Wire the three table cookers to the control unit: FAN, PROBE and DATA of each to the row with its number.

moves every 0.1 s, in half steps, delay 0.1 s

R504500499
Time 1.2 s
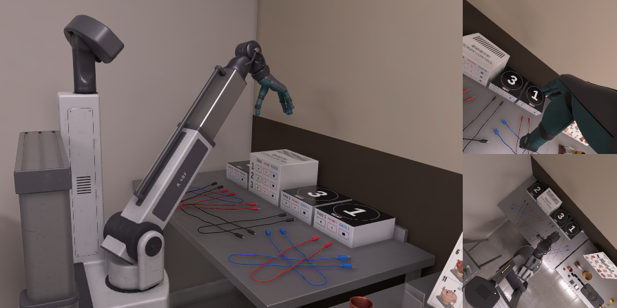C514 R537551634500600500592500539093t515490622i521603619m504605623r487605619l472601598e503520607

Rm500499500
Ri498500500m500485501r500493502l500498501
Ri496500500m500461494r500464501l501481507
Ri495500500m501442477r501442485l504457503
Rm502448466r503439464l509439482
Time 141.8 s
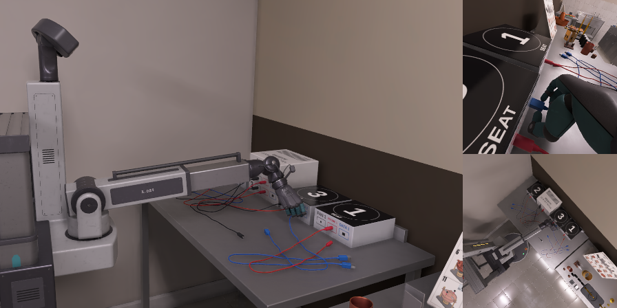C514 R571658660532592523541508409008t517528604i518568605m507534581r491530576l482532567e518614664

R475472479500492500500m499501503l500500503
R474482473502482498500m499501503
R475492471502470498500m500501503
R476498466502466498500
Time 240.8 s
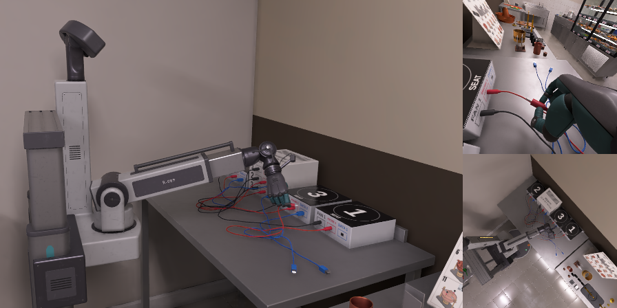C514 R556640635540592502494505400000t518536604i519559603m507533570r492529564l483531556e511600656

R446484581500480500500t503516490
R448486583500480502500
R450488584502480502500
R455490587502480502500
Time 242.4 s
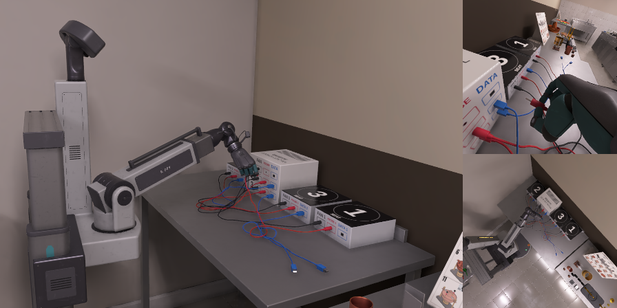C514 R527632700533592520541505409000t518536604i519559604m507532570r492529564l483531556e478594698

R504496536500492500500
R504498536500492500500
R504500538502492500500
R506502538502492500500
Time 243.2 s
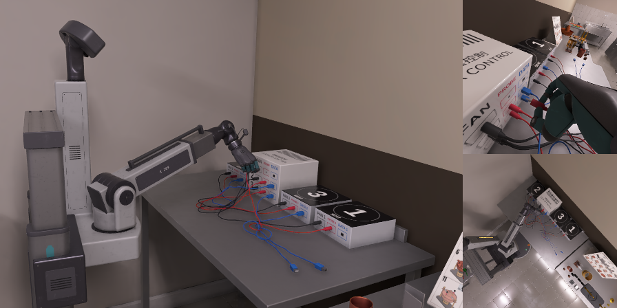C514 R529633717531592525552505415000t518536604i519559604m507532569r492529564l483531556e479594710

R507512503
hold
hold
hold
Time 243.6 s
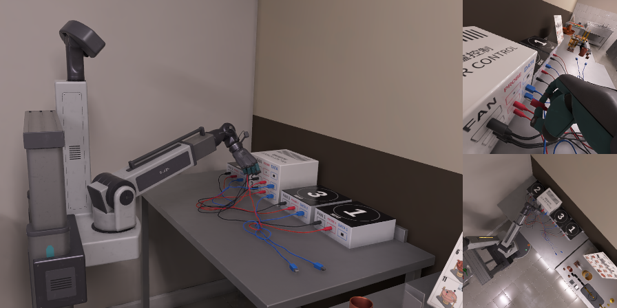C514 R530635718531592525552505415000t518536604i519559604m507532569r492529564l483531556e480596711

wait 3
R502500498
Rt502506497i502492495
hold
hold
R508500500500498502500
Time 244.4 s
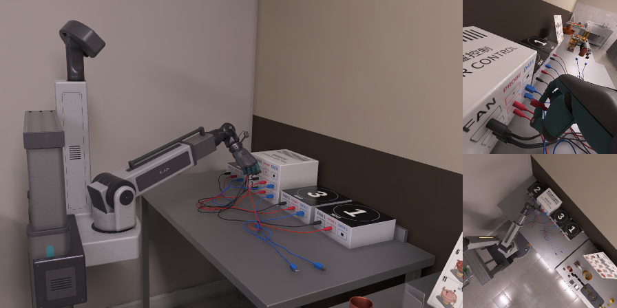C514 R530635718531592525552505415000t519536604i520559604m507532569r492529564l483531556e480596711

R513500503498496502500
R520500508498494502500
R527502511498492502500
R524502509498492502500
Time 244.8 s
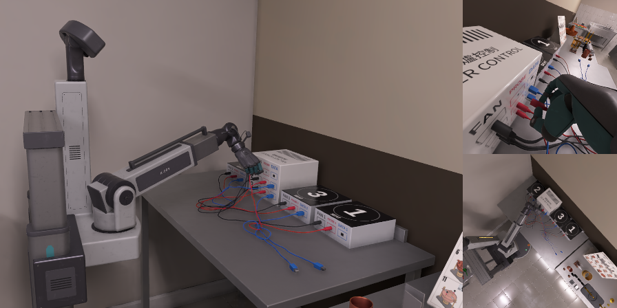C514 R533636720529592525555506417000t519536604i520559604m507532569r492529564l483531556e482596711

R516500507500494502500
R509500504
R509500502
R509500502
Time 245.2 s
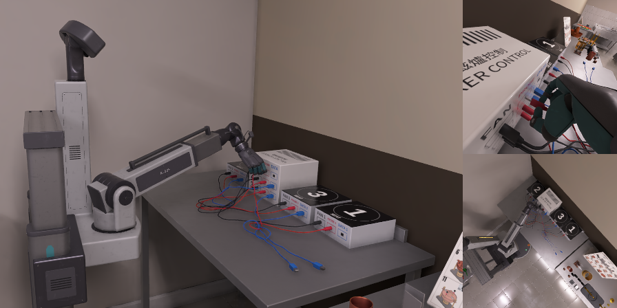C514 R536636721527593526558506419000t519536604i520559604m507532569r492529564l483531556e486596712

R509500502
R507500503
R507500503
R507500503t501508496i501491495l500500501
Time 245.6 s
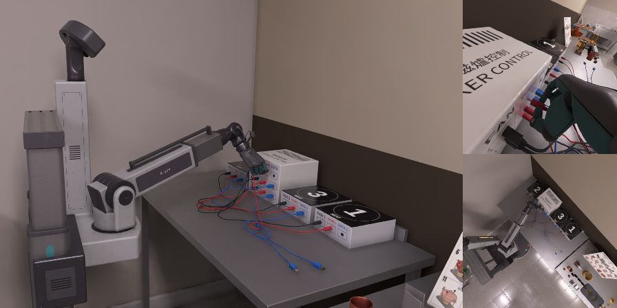C514 R537636722527593526558506419000t519536604i520559604m507532569r492529564l483531556e487596713

Rt501510495i501489494
Rt501512493i502488492
Rt502513492i503487491
Rt503517489i504484488m500500501r499500499
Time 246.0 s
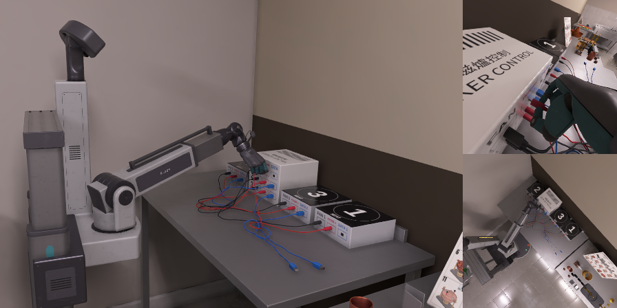C514 R537636722527593526558506419000t518536604i519559603m507532569r492529564l483531556e488596713

R504500501t503521487i504481486
R509500502t503522486i505480485
R511502504
R509502506
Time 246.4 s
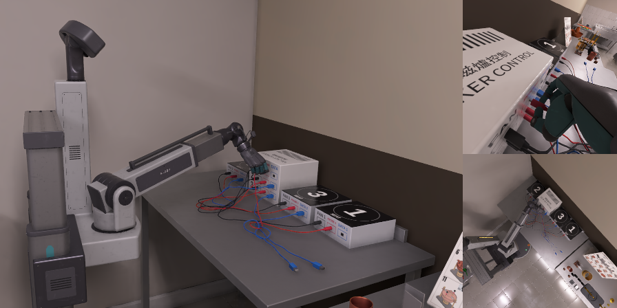C514 R538636722527593526558506419000t518536604i519558603m507532570r492529564l483531556e488596713

R509502506
R512502508
R514504507
R514504509
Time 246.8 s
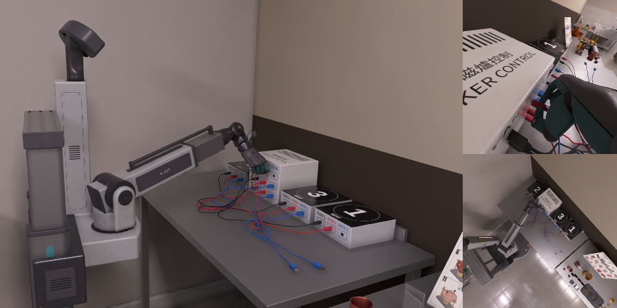C514 R539636723527593526558506419000t517536604i519558603m507532570r492529564l483531556e489596714

R514502509
R514502507
R514504507t504522484
hold
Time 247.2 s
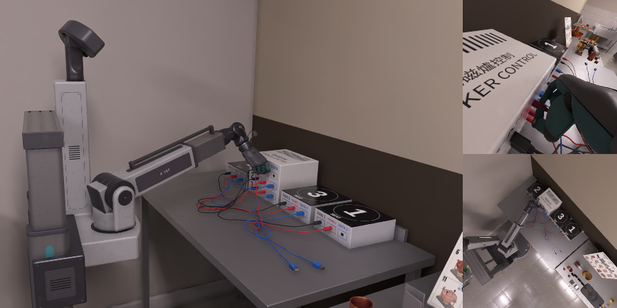C514 R540636723527593526558506419000t516536604i519557602m507532570r492529564l483531556e490596715

hold
R507504503
R502502500t504517489i503485490
R500502500t501506497i501495497r500500499
R502502500t499500500i500501500r500500501
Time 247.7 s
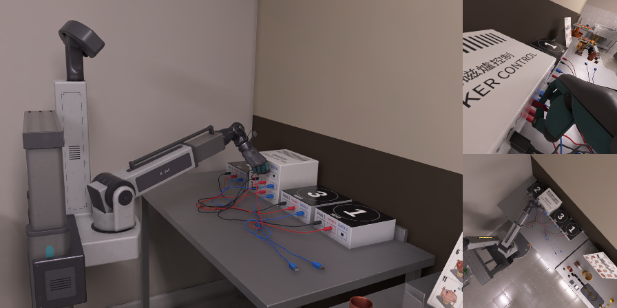C514 R539636723527593526558506419000t516537604i519558602m507532570r492529564l483531556e490596715

R502502500t499499499r499500500
R500500498t499499500r500500499
R495492495t500499499i500499500r500500499
R490484490t500497500i500502500
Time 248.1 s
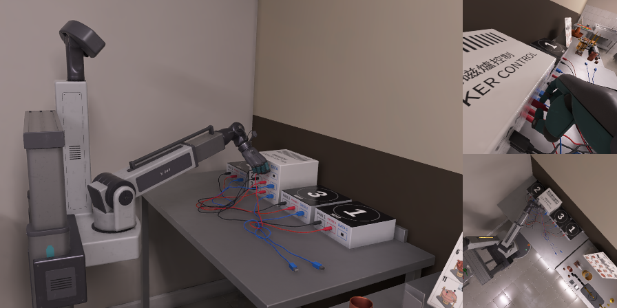C514 R539636723527593526558506419000t516535605i519560603m507532570r492528564l483531556e490596714

R486474474500504500500t500493499i498507501m500500504r500500503l500500503
R489472457500508500500t501494500i499507502m500500507r500499505l500500505
R502488434500516500500m500502511r499501509l500501509
R516506411500522500500t502499500m500502506r500501506l500500505
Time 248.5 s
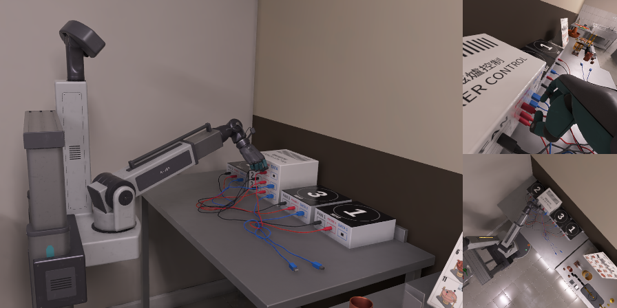C514 R536631718528593525556506417004t516529604i518565604m507532574r492528567l482531559e487592710

R524514401500526500500m500501504r500501504l500500506
R525516398498528500500i500501500m500501503r500501503l500500505
R525516397498528500500r500501503
R525516397500528498500m500501503
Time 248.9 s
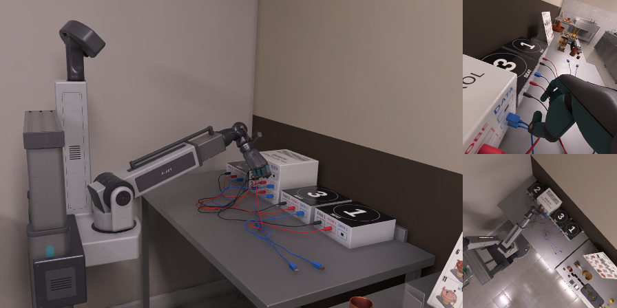C514 R541633697532593520539506408007t517528604i518567605m507534581r492529574l482531566e492594697

R525516397500528498500m500501503r500501502l500501502
R525516397500528500500m499502504l500501502
R525516398498528500500
R525516398498530500500l500501502
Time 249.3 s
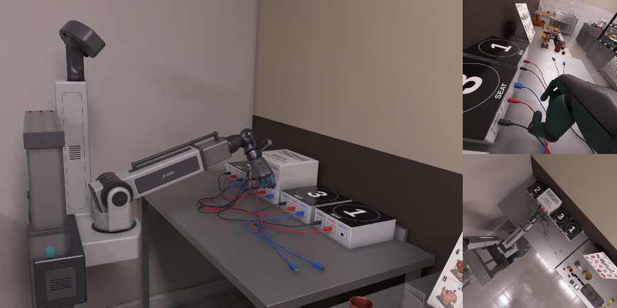C514 R546636674536592513519506402008t518528604i518568605m507535585r492531577l482531569e499597683

R523516399500528500500
R525516397500528498500
R525516397498528498500
R525516398498528500500
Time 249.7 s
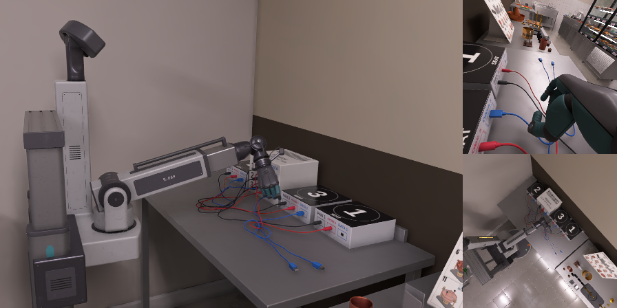C514 R551640651539592505498507400009t518528604i518568605m506536586r492531578l482532570e507600668

R525516398498528500500
R525516398498528500500
R523516399498528498500
R523516399500528498500
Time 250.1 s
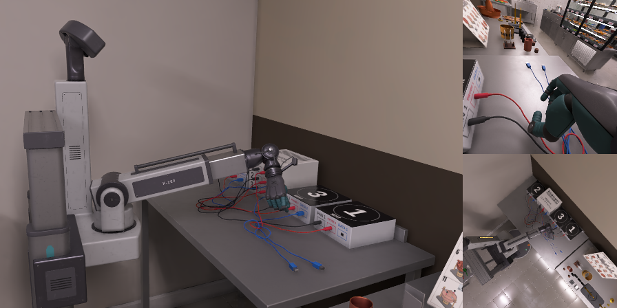C514 R557643628539592497477506403009t518528604i518568605m506536586r492531578l482532570e517602653

R525516398500528500500
R525516398498528500500
R525516398498528498500
R524516401498528498500
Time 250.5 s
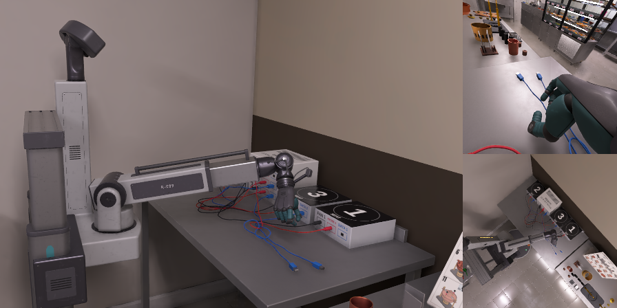C514 R562647605537592488456506410009t518528604i518568605m506536586r492531578l482532570e528605636

R524516401500528500500
R523518407500526500500
R521530428498518500500
R517542454498510498500t500499500
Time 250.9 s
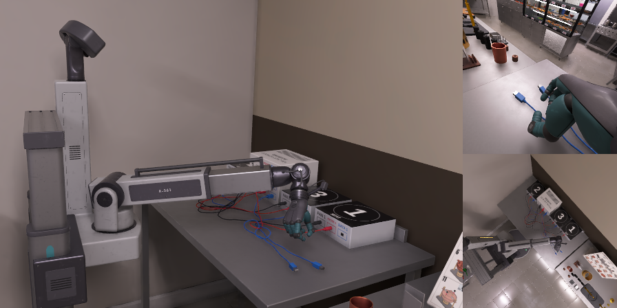C514 R567651583534592481439507421009t518528604i518568605m506536586r492531578l482532570e540608618

R511540477
R506528491500502500500
R503514497
hold
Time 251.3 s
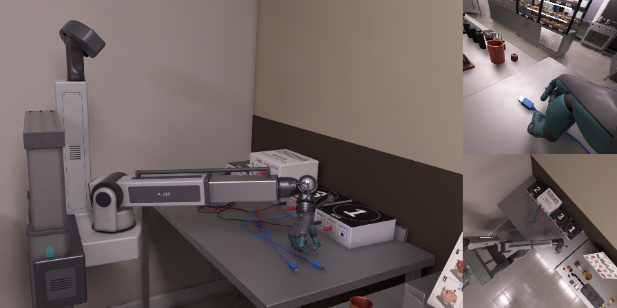C514 R570659576534592478435506424009t518527604i518568605m506536586r492531578l482532570e544615612

R500500502
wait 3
R500500502
hold
R500500502
hold
hold
R503504497
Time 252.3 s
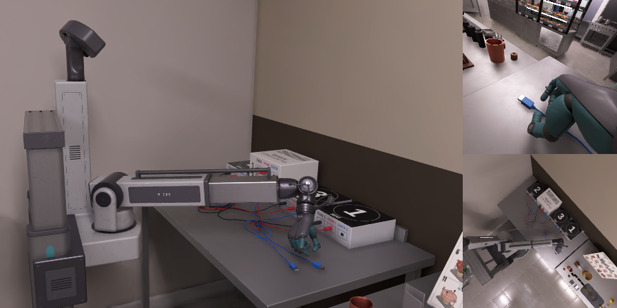C514 R570659576534592478435506424010t518527604i518568605m506536586r492531578l482532570e544616613

R508510490
R513516483
R516520480498502500500
R513522485
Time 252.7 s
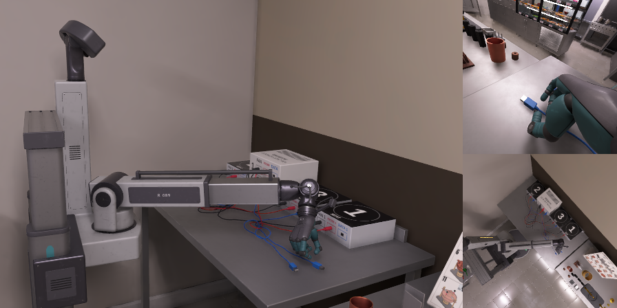C514 R571661574534592478435506424010t518527604i518568605m506536586r492531578l482532570e546617611

R508524490
R505520495
R503514497
R502508498
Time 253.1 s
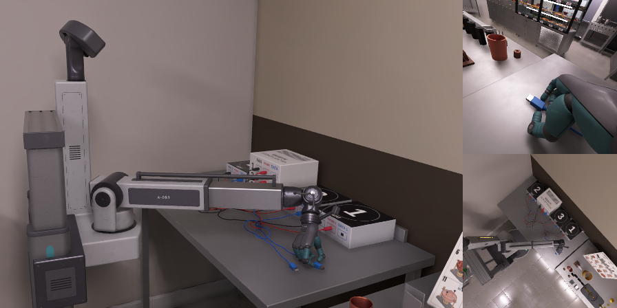C514 R573666571533592477434505425010t518527604i518568605m506536586r492531578l482532570e548622609

R502504500i499501501
Rt500502500i499500501
Rt500505500i500497501
hold
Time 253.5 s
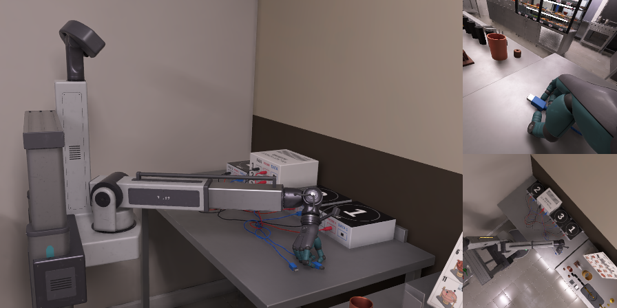C514 R573667571533592477434505425008t518528604i518567604m506536586r492531578l482532570e548622608

Rt500504500i501496500
Ri500496500
Rt500502500i500496500
Rt500500499i500500501
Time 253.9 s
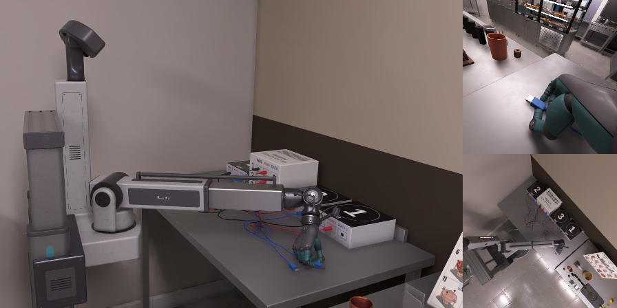C514 R574667571533592477434505425001t518532604i519562604m506536586r492531578l482532570e548623608

Rt501504497i501495498m500499498r500500498l501500499
Rt501511494i502489494m501498496r500499496l501499496
Rt502516492i503485490m501498496l502499496
R500498500t501511495i502490494m500498496r500499496l502499496
